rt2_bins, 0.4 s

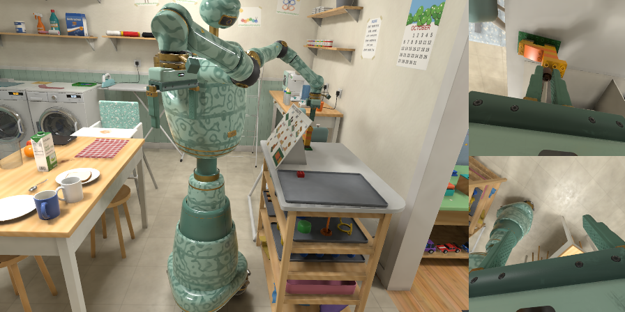R 336 -485 422, 0 0 -100, 0 -100 0, 110. L 219 685 189, 0 0 -100, 60 -80 0, 14. Base. Camera 871 -955 610, -55 75 -37, 79 61 5

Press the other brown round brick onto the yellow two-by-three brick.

0 128 128 128 128 128 128 0 128 128 121 127 129 128 254 128 128 128
